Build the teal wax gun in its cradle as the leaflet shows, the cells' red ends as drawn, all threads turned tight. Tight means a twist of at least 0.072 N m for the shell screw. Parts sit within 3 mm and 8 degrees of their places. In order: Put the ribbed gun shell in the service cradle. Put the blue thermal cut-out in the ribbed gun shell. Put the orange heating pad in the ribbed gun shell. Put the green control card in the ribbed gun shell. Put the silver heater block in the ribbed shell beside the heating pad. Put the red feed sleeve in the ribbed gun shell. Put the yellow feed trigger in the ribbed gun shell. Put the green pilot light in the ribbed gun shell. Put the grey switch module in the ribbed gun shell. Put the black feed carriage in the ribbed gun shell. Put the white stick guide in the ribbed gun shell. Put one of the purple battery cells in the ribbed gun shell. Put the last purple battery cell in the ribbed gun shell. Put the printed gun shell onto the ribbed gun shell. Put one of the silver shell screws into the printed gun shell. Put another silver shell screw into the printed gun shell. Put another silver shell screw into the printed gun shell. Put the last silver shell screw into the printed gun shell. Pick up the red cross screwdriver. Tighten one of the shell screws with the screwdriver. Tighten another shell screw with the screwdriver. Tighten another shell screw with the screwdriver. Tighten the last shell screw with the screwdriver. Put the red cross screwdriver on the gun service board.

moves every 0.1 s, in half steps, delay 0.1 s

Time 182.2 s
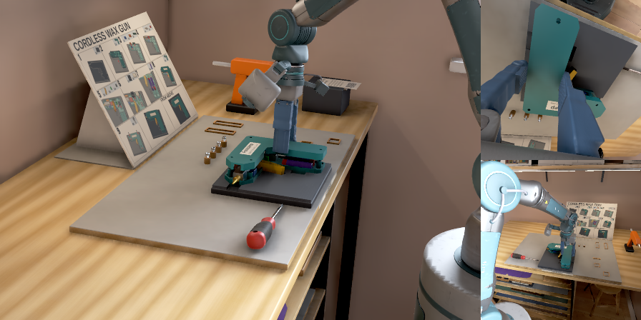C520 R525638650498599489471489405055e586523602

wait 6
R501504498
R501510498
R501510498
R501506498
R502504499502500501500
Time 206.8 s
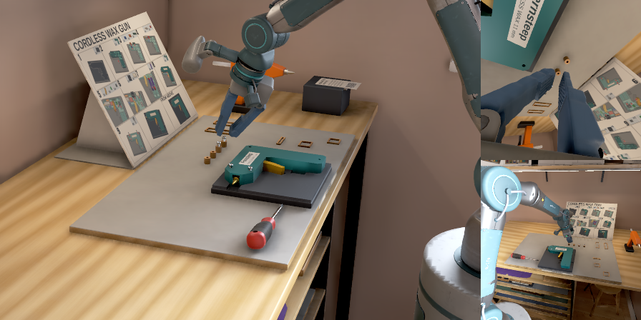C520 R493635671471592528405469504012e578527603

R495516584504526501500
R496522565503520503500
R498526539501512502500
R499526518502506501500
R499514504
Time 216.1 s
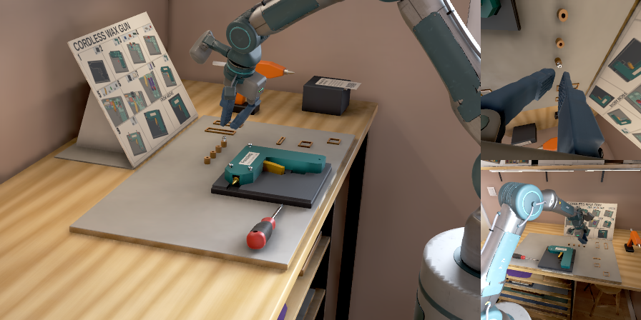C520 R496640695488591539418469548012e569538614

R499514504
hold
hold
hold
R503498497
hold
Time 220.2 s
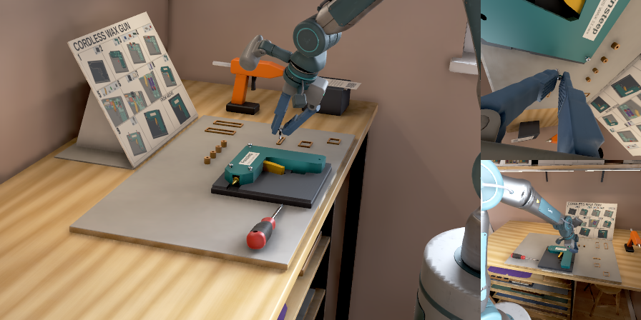C520 R529634667476591533406469517007e600516590

R575500434501478498500
R561500446501482498500
R539510465
R519516483498494499500
R506514493
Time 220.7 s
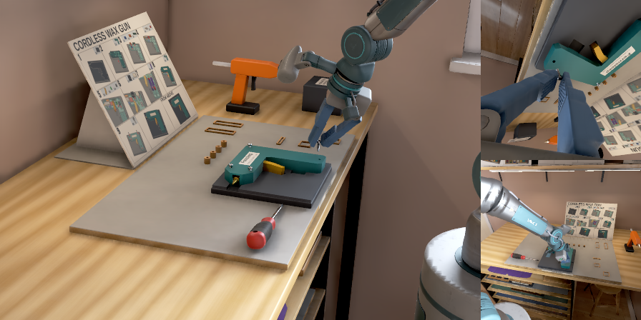C520 R544635653472591530405470502007e610513582

R502504499
hold
hold
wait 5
R501500498501498504500
R501502498502498507500
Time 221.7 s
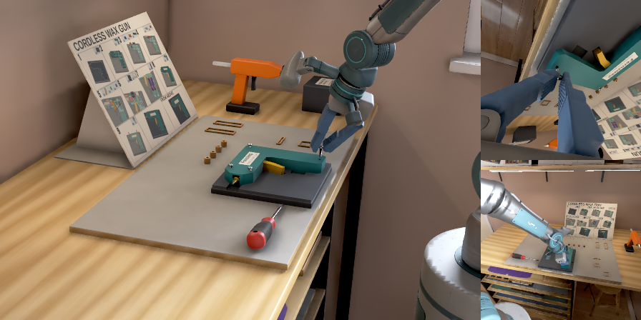C520 R544637653471591529405470501007e610513582

R501502498502500507500
R501502498
R501504498
R502504499
R502502499
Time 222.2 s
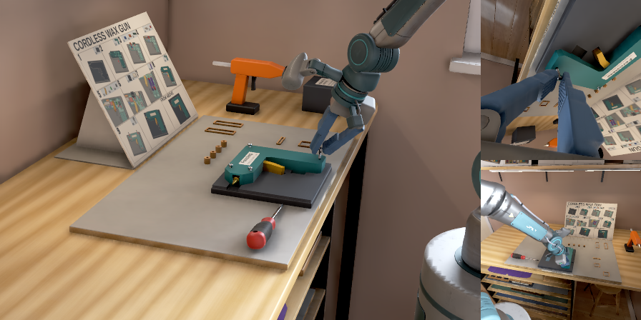C520 R544638653468590530406466501007e609513583

R503500497
hold
R501498498
hold
hold
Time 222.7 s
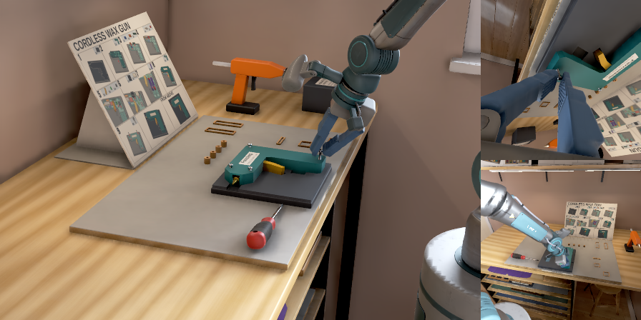C520 R544639653468590530406466501007e609513583

hold
R502500499
R502502499
hold
R501500496
R501500496
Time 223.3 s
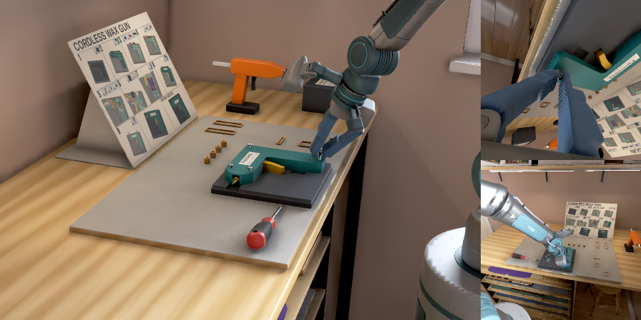C520 R544640653468590530406466501007e609513584

hold
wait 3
R501498498
hold
R501498498500500500510
R502498499500500500505
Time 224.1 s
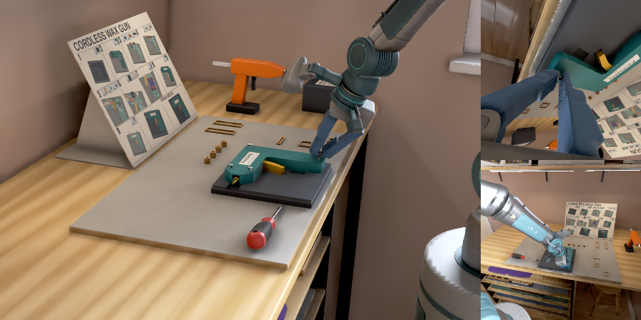C520 R544640653468590530406466501007e608513584

hold
hold
hold
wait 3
R501490498
R501482498
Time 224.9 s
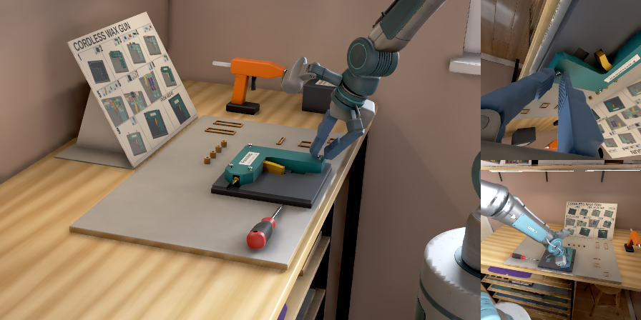C520 R544640653468590530406466501012e609513584

R501470498
R498464491500500500527
R486466461495502496500
R469476423490504493500
R455488392486508490500
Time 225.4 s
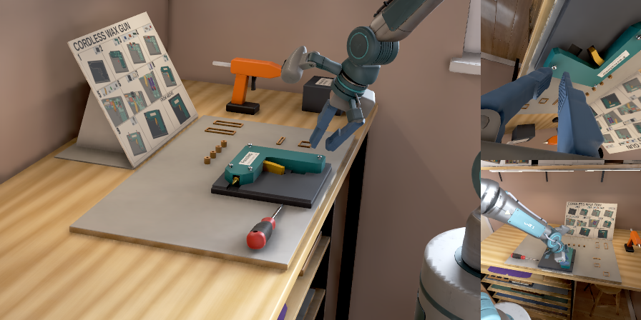C520 R542633649470591528405468502038e612512578

R447496375484510489500
R444500366482510489500
R444502364481510486500
R444502364481510486500
R444502364481510486500
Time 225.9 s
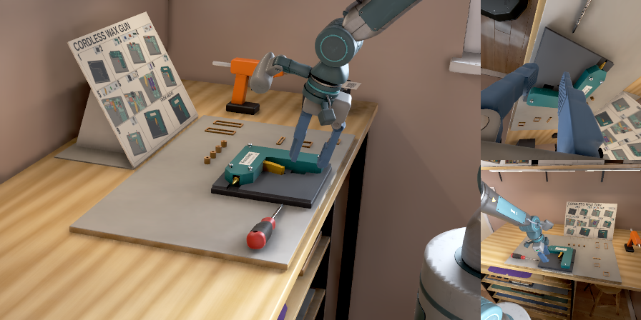C520 R529633618482597519403480514039e608512575

R445500362482508489500
R444500364482508489500
R445504369483510487500
R449510376483510487500
R457518395484508489500
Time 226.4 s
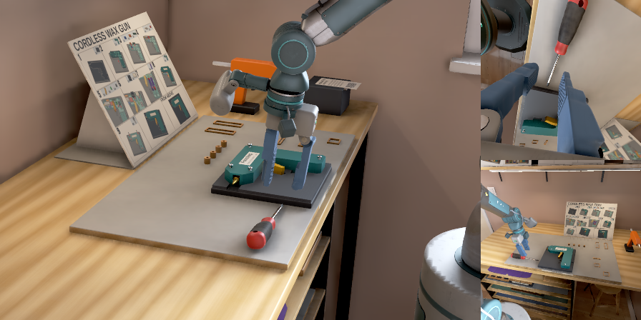C520 R513634582496600507404495526039e594515571

R467526416486506492500
R480532447491504495500
R489534472494502498500
R497520489
hold
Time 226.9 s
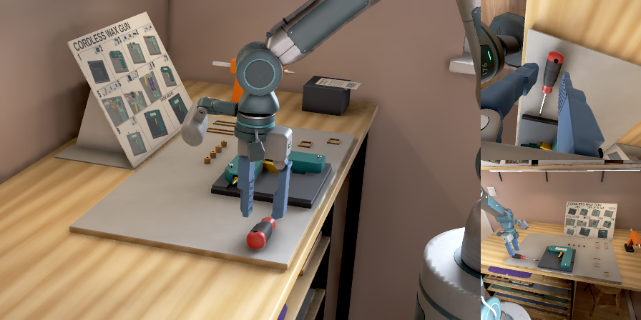C520 R508641570501600501404501529039e584518569

R502498501
hold
hold
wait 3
R501498502
hold
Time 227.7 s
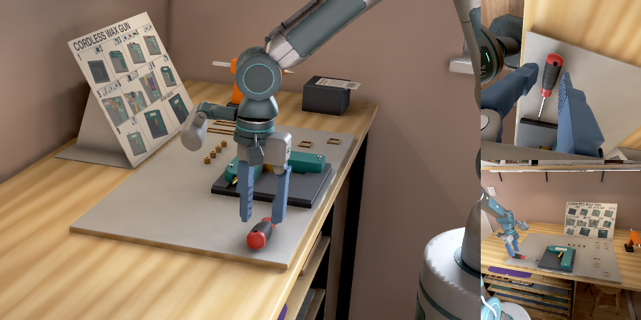C520 R508641570501600500404500529039e584518569

hold
hold
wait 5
R504522501
R504544501
R504548501501500498500
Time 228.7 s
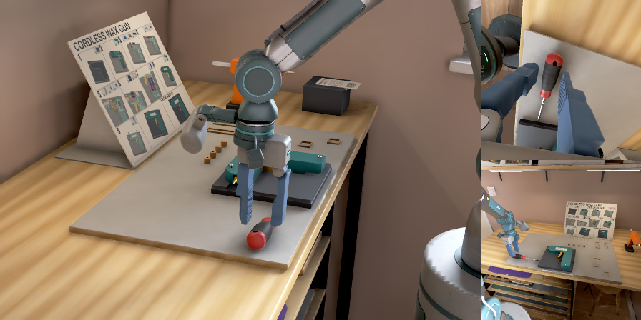C520 R508646570501600500404500529039e581519569

R502532499
R502516499
R504508501
R502502501
R502500501
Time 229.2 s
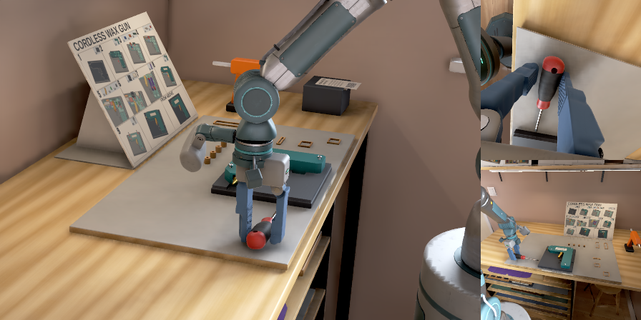C520 R508651570501600501404501529039e578521569

hold
R502498501500500500489
hold
hold
hold
hold
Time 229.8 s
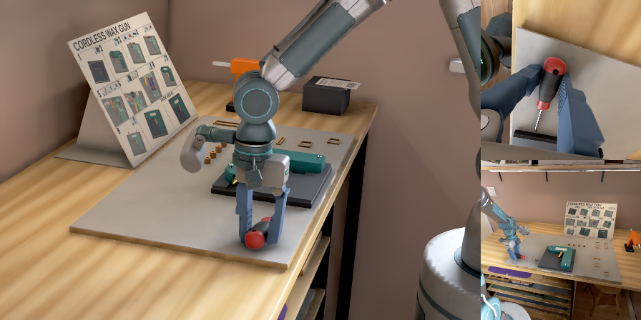C520 R508651570502600501404501529033e577521569

R502498501499500502494
hold
hold
R502490501
R502480501
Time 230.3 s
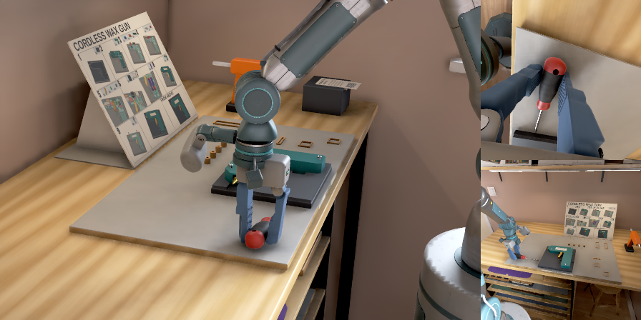C520 R508651570501600501404501529033e578521569

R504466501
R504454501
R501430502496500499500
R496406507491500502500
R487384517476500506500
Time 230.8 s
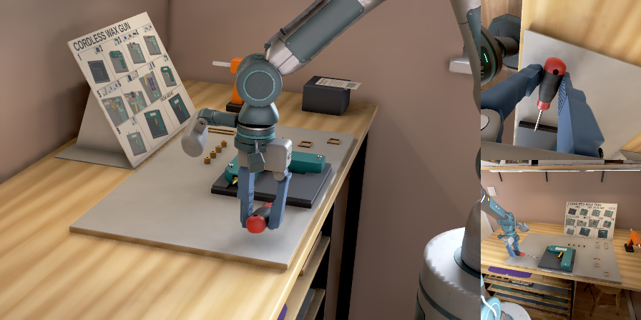C520 R508639570501600499404501529033e586517570

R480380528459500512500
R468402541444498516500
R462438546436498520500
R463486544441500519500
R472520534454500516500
